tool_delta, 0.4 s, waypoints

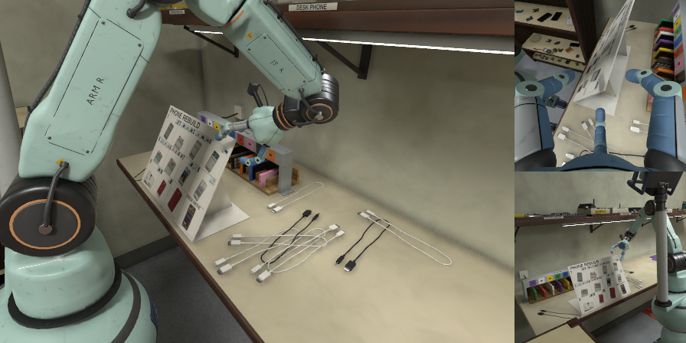R -52 273 688, -71 54 45, 70 46 55, 84, tips 0 -50 147, 43 25 147, -43 25 147. Base. Camera 536, 0 46 89, 100 -1 0

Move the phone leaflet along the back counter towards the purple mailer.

R586505620502500502501t500499500i500500500m500500500 B500500500
